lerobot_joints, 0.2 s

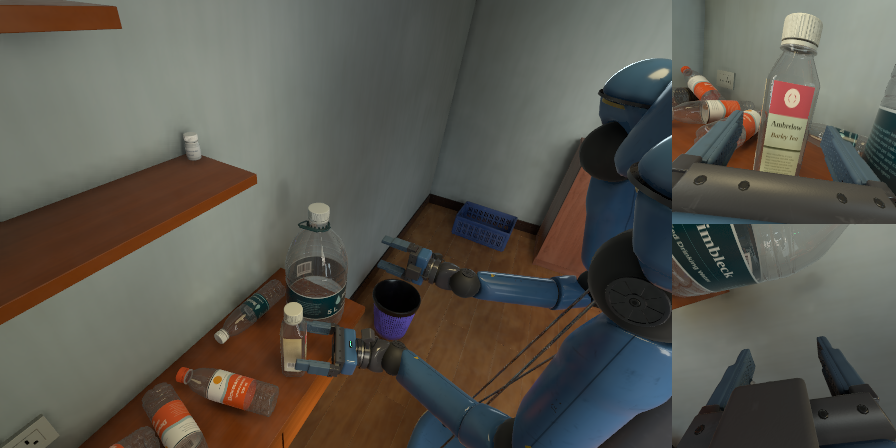R joints -23 -27 117 -92 -22 2, 475 -140 163, 100 1 0, 0 0 100, 78. L joints -28 -6 80 -111 -63 -66, 528 190 89, 85 49 17, 50 -87 0, 94. Torso joints 634. Camera 245 600 760, 39 -73 -56, -86 -50 6
{"right_j1.pos": -23.0, "right_j2.pos": -26.9, "right_j3.pos": 116.5, "right_j4.pos": -91.5, "right_j5.pos": -22.2, "right_j6.pos": 1.7, "right_grip.pos": 83, "left_j1.pos": -27.7, "left_j2.pos": -6.4, "left_j3.pos": 79.9, "left_j4.pos": -110.5, "left_j5.pos": -62.9, "left_j6.pos": -65.8, "left_grip.pos": 100, "t1.pos": 634.2}

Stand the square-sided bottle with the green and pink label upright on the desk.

{"right_j1.pos": -23.0, "right_j2.pos": -26.9, "right_j3.pos": 116.5, "right_j4.pos": -91.5, "right_j5.pos": -22.2, "right_j6.pos": 1.6, "right_grip.pos": 83, "left_j1.pos": -35.2, "left_j2.pos": -9.9, "left_j3.pos": 84.4, "left_j4.pos": -107.1, "left_j5.pos": -69.4, "left_j6.pos": -69.3, "left_grip.pos": 100, "t1.pos": 634.2}
